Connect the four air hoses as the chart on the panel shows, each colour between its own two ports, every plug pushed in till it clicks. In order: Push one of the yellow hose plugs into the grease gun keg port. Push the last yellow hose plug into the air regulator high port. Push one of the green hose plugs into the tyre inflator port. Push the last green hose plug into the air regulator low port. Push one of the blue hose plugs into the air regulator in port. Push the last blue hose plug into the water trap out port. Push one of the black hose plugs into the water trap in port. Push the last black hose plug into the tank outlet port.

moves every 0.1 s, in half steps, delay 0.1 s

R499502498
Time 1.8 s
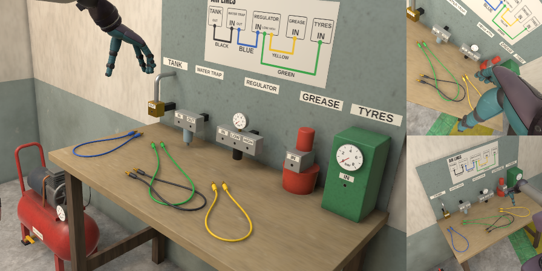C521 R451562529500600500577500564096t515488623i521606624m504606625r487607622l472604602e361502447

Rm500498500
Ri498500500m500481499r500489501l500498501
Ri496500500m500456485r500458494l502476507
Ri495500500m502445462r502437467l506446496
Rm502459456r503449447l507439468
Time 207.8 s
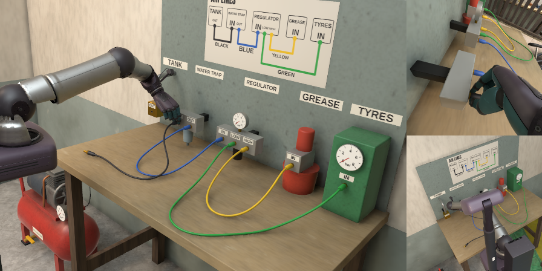C521 R480640652529593522560500420000t510537624i516560627m507545563r490543556l478542550e433566578

hold
hold
hold
hold
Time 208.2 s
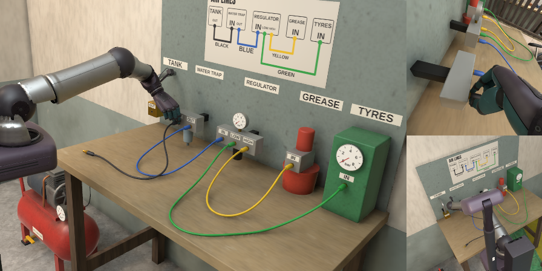C521 R480640652529593522560500420000t510537624i516560627m507545563r490543556l478542550e433566578

hold
hold
hold
Rt506530486i506467484
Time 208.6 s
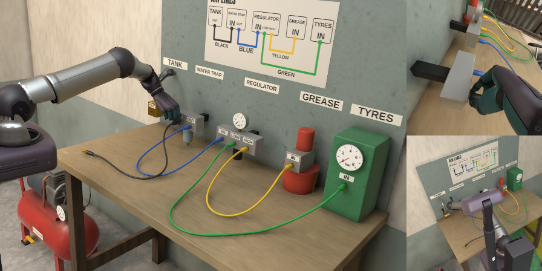C521 R480640652529593522560500420000t510537624i516560627m507545563r490543556l478542550e433566578

hold
hold
Rt506531485
hold
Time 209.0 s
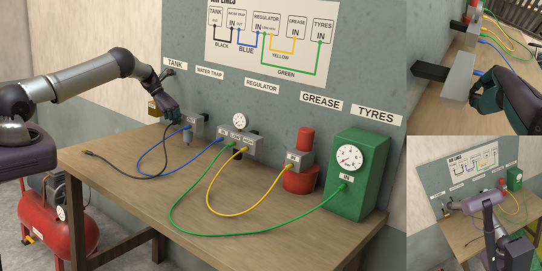C521 R480640652529593522560500420000t510537624i516560627m507545563r490543556l478542550e433566578

Rt504523491i503476490
Rt501507498i501493498
Rt499498500i497501500
Rt498497500i492504500
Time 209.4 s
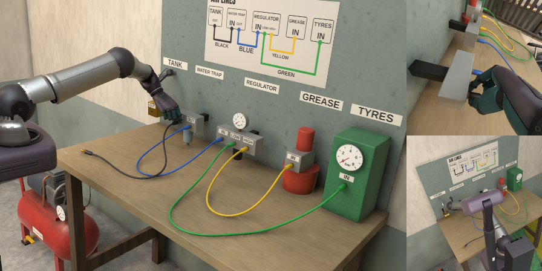C521 R479640652529593522559500420001t512537624i525560627m507545563r490543556l478542550e433566578

Rt500495500i497504500m500500501
Rt503488500i498509498m500499505r500499502l500499501
Rt504491500i497507497m500498507r500498506l501498505
Ri499503498m500498507r500498505l501497505
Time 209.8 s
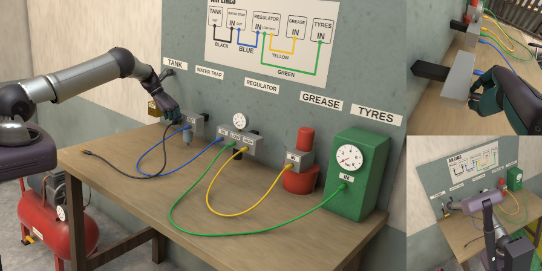C521 R480640653529593522560500420009t510531624i517566627m507544564r490543556l478542551e433566578

Rt502499500i499499500m500500506r500497505l501498506
Rm499501504r500498503l500500503
Rt501500500m500500502r500499503l500501503
Ri500499500m500500502l500500502
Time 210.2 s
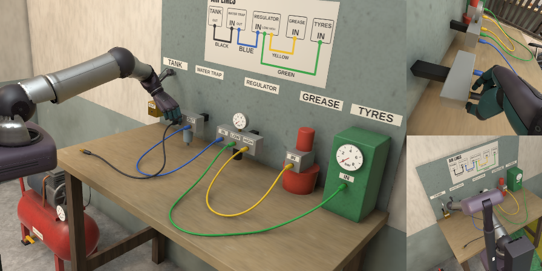C521 R480640653529593522560500420016t514525624i515569625m507543572r490539563l479539557e433566578

hold
Rr500501501
Rr500501501
Rr500501501
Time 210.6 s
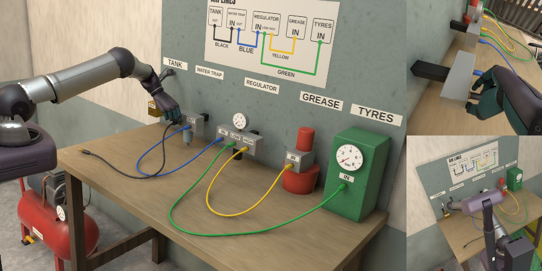C521 R480640653529593522560500420016t514526624i515569625m507543574r490539565l478539559e433566578

hold
Rr500500501
hold
R494500499
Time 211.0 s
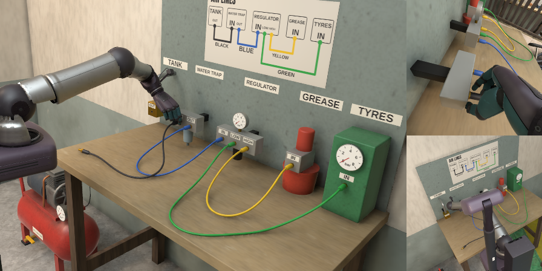C521 R480640653529593522560500420016t514526624i515569625m507543574r490540566l478539559e433566578

hold
hold
hold
hold
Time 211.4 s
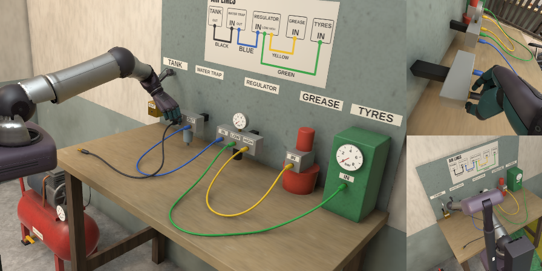C521 R480640652529593522560500420016t515526624i515569625m507543574r490540566l478539559e433566578

hold
hold
hold
hold
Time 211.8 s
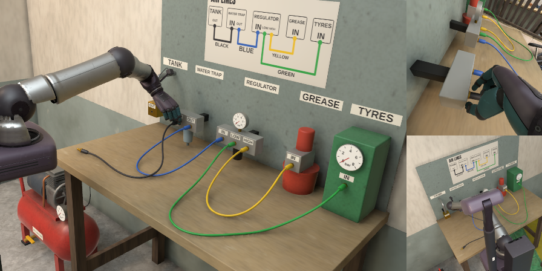C521 R480640652529593522560500420016t515526624i515569625m507543574r490540566l478539559e433566578

hold
hold
hold
hold
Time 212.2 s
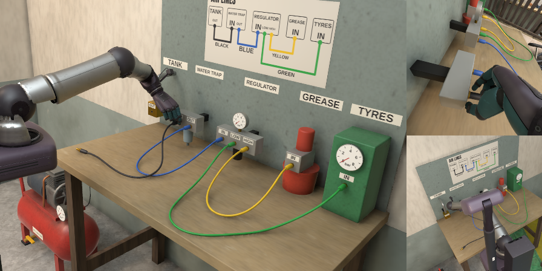C521 R480640652529593522560500420016t515526624i515569625m507543574r490540566l478539559e433566578

hold
hold
hold
hold
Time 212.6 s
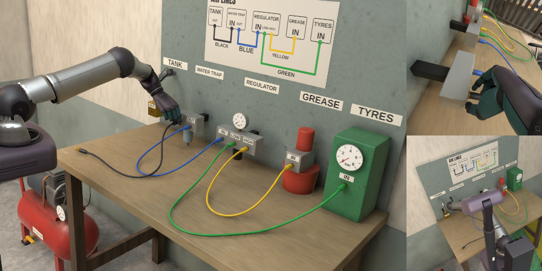C521 R480640652529593522560500420016t515526624i515569625m507543574r490540566l478539559e433566578

hold
hold
hold
hold
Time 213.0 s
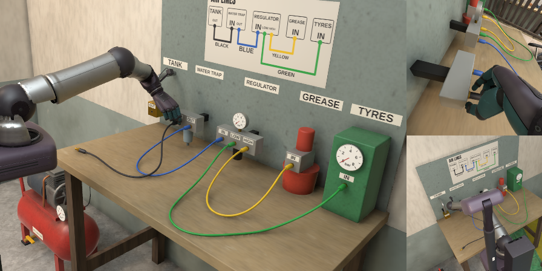C521 R480640652529593522560500420016t515526624i515569625m507543574r490540566l478539559e433566578

hold
hold
hold
hold
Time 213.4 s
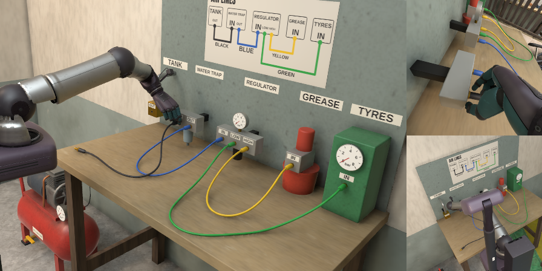C521 R480640652529593522560500420016t515526624i515569625m507543574r490540566l478539559e433566578

hold
hold
hold
hold
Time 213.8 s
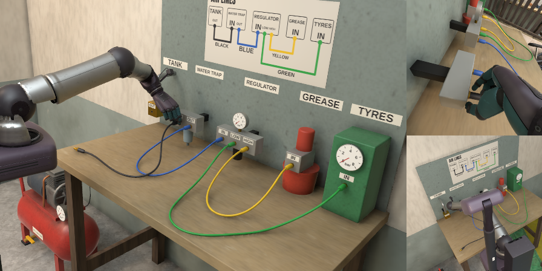C521 R480640652529593522560500420016t515526624i515569625m507543574r490540566l478539559e433566578

hold
hold
hold
hold
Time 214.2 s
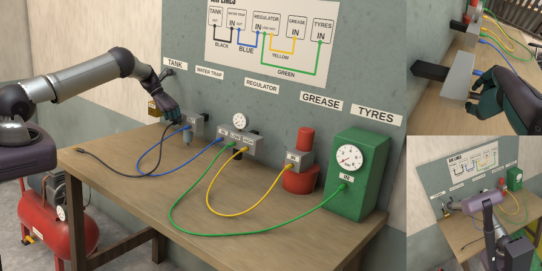C521 R480640652529593522560500420016t515526624i515569625m507543574r490540566l478539559e433566578

hold
hold
hold
hold
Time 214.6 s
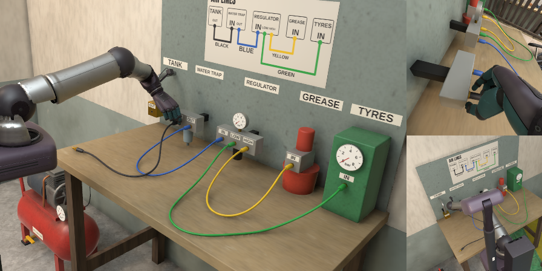C521 R480640652529593522560500420016t515526624i515569625m507543574r490540566l478539559e433566578

hold
hold
hold
hold
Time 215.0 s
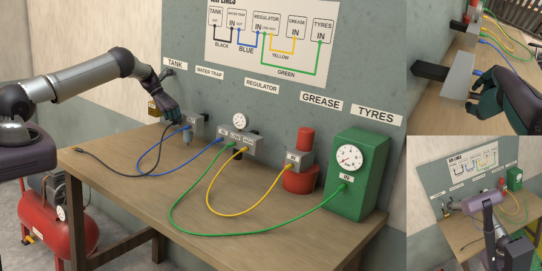C521 R480640652529593522560500420016t515526624i515569625m507543574r490540566l478539559e433566578

hold
hold
hold
hold
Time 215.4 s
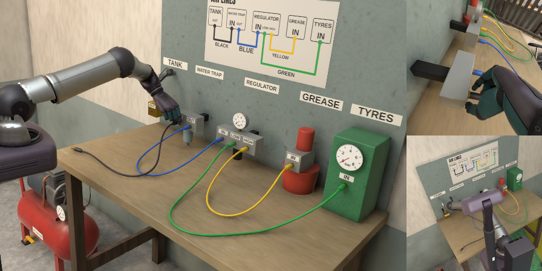C521 R480640652529593522560500420016t515526624i515569625m507543574r490540566l478539559e433566578

hold
hold
hold
hold
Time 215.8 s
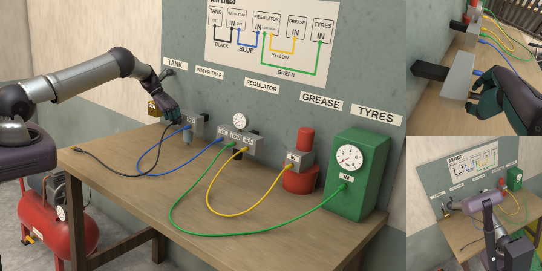C521 R480640652529593522560500420016t515526624i515569625m507543574r490540566l478539559e433566578

hold
hold
hold
hold
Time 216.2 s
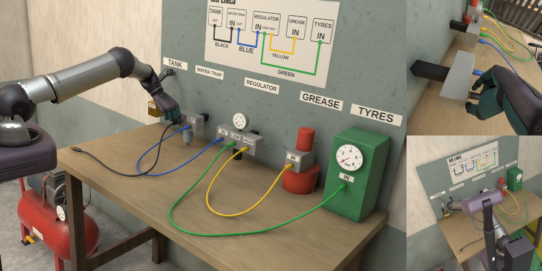C521 R480640652529593522560500420016t515526624i515569625m507543574r490540566l478539559e433566578

hold
hold
hold
hold
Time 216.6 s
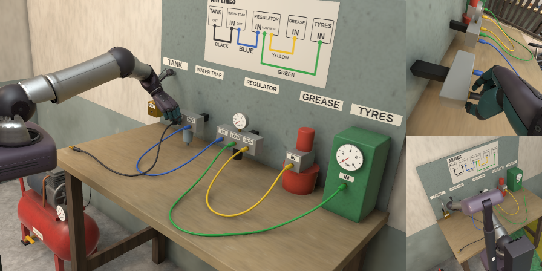C521 R480640652529593522560500420016t515526624i515569625m507543574r490540566l478539559e433566578

hold
hold
hold
hold
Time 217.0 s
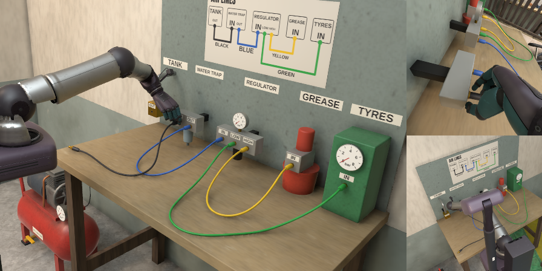C521 R480640652529593522560500420016t515526624i515569625m507543574r490540566l478539559e433566578

hold
hold
hold
hold
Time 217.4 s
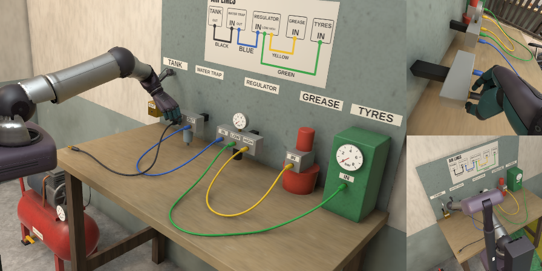C521 R480640652529593522560500420016t515526624i515569625m507543574r490540566l478539559e433566578

hold
hold
hold
hold
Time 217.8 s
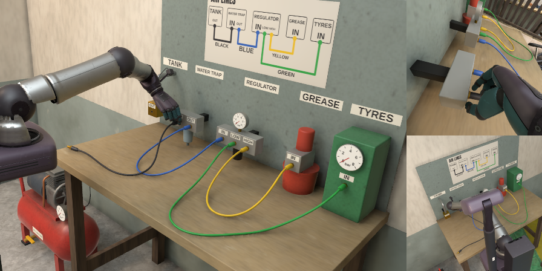C521 R480640652529593522560500420016t515526624i515569625m507543574r490540566l478539559e433566578

hold
hold
hold
hold
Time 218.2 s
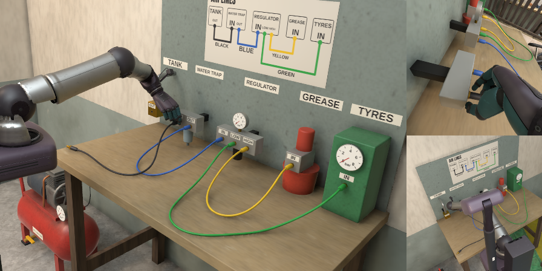C521 R480640652529593522560500420016t515526624i515569625m507543574r490540566l478539559e433566578

hold
hold
hold
hold
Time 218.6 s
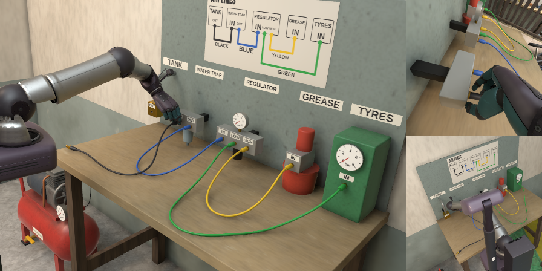C521 R480640652529593522560500420016t515526624i515569625m507543574r490540566l478539559e433566578

hold
hold
hold
hold
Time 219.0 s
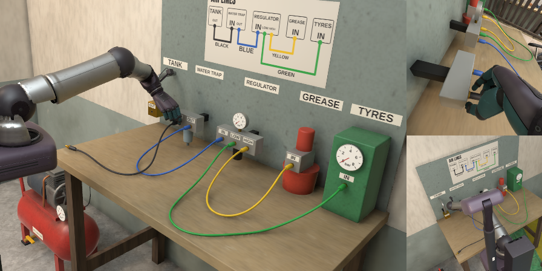C521 R480640652529593522560500420016t515526624i515569625m507543574r490540566l478539559e433566578

hold
hold
hold
hold
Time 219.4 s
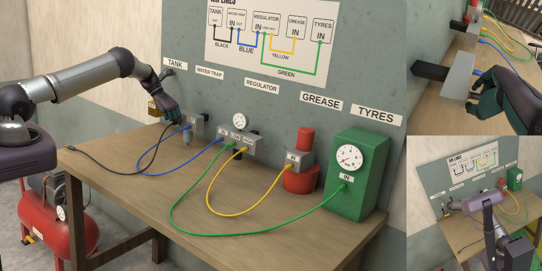C521 R480640652529593522560500420016t515526624i515569625m507543574r490540566l478539559e433566578

hold
hold
hold
hold
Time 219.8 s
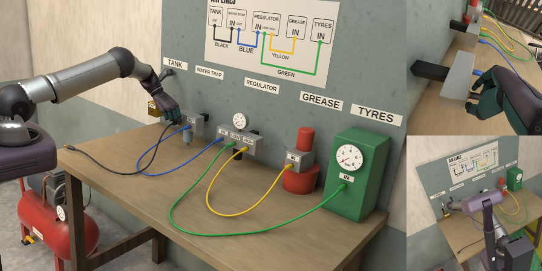C521 R480640652529593522560500420016t515526624i515569625m507543574r490540566l478539559e433566578

R488480491
R476460481
R457448475500494498500
R439450470500488500500
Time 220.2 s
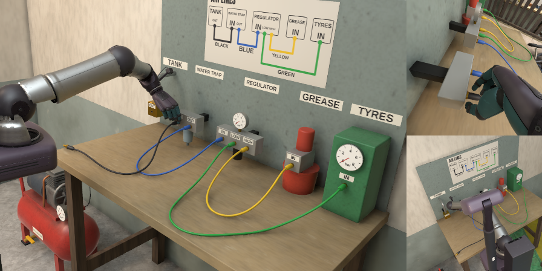C521 R479637651529593522560500420016t515526624i515569625m507543574r490540566l478539559e433564577

R412468465500472500500
R386486461500454500500
R366500458500438498500e512438427
R357508455500428498500e511442424
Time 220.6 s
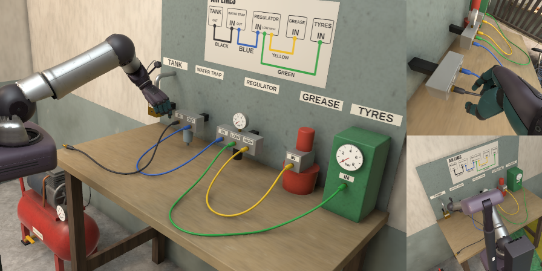C521 R467631647527593526570500428016t515526624i515569625m507543574r490540566l478539559e434553569

R357510455502422499500e509450426
R362512459502420500500
R368512460502418500500
R371512463502418500500
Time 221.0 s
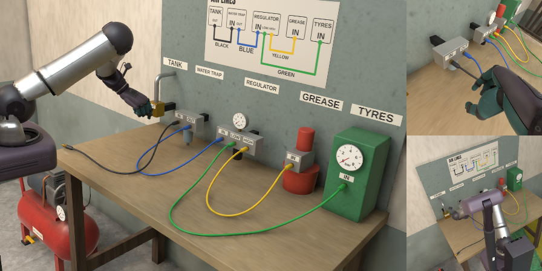C521 R445632640515592536593499462016t515526624i515569625m507543574r490540566l478539559e434543558

R374512462502418500500
R375512464502418500500e510482435
R377512465502418500500e514492437
R376514467501418502500e517498440
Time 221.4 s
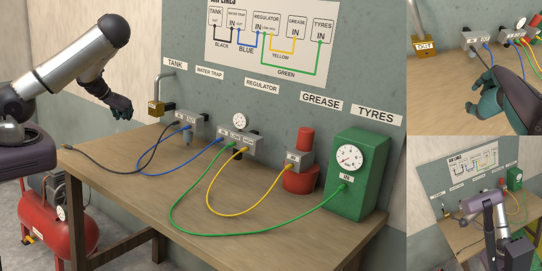C521 R425634634498592540600499506016t515526624i515569625m507543574r490540566l478539559e434537549

R378520467501418502500e522508448
R382530470501420502500e527522457
R391546472501424502500
R403560475503430503500
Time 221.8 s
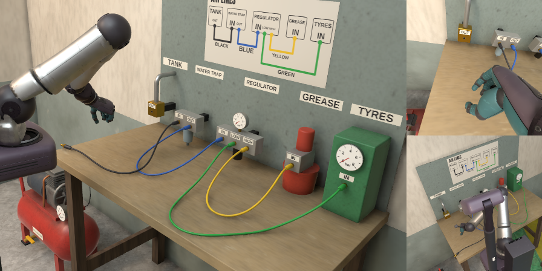C521 R405637629480591536587500549016t515526624i515569625m507543574r490540566l478539559e436537542

R417574479501438502500
R428582482501446502500
R441578487502458500500
R455566491502468500500e539578502
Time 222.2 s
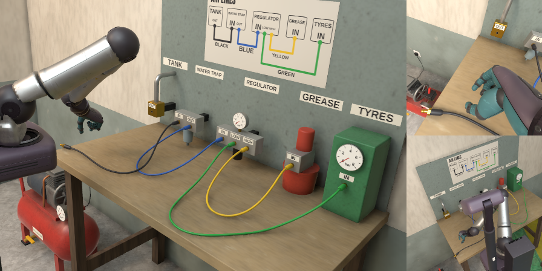C521 R391647625468591527564500576016t515526624i515569625m507543574r490540566l478539559e442547543

R471542493e526554494
R484524496500490500500
hold
hold
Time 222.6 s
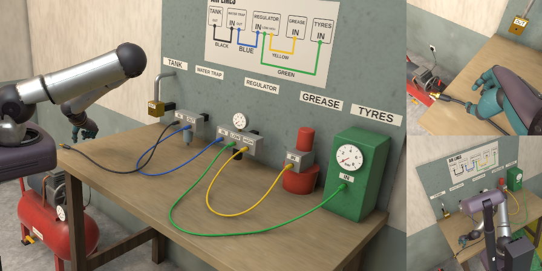C521 R386655623464591523553500585016t515526624i515569625m507543574r490540566l478539559e447558545

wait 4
R498502501
hold
hold
R481508510500498500500
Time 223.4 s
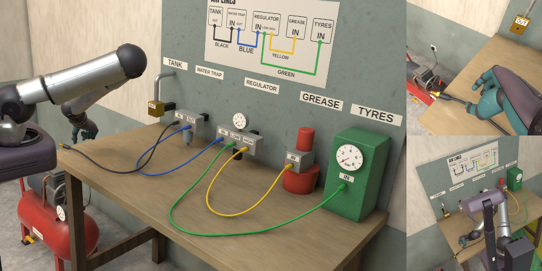C521 R386655624464591522553500585016t515526624i515569625m507543574r490540566l478539559e447558545

R463514517500494500500
R446520526500490500500
R437522529500488500500
R437522529500488500500e494534550
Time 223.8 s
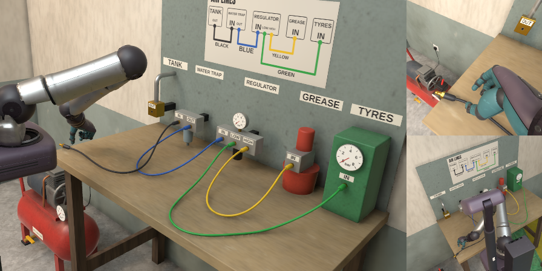C521 R382657626463590521550500586016t515526624i515569625m507543574r490540566l478539559e446560550

R439522528500490500500
R449524522500492500500
R458526518
R470530513
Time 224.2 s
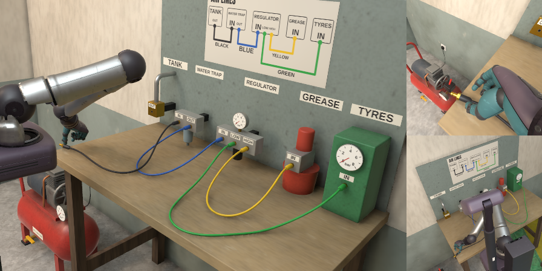C521 R373660630462590519545500589016t515526624i515569625m507543574r490540566l478539559e444565560

R477530509
R483528508
R488524505
R491516504
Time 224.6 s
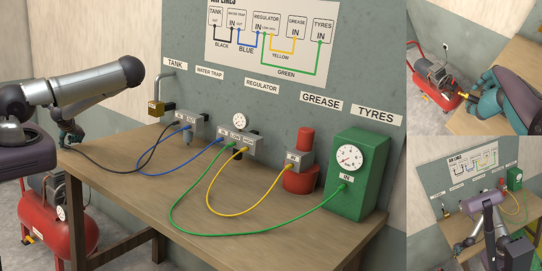C521 R369665632462590519544500590016t515526624i515569625m507543574r490540566l478539559e443572566

hold
hold
hold
Rt500504501i500495500
hold
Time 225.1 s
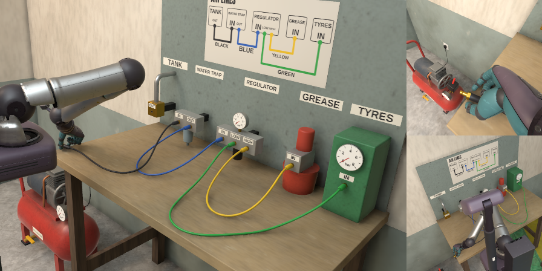C521 R368666632462590519544500590015t515526624i515569625m507543574r490540566l478539559e443572567

Ri500494500
Rt500506500i500494500
Rt500507499i501494500
Rt500508499i501494500
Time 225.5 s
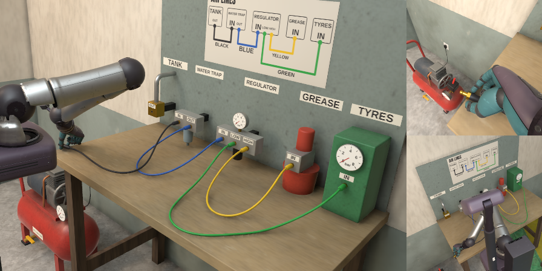C521 R368666632462590519544500590009t515529625i515562626m507543574r490540566l478539559e443572567

Rt500505499
Rt500510497i501491497m500500499r500500499
Rt501518494i503483493m500500497r500500497l501500497
Rt502524491i504477490
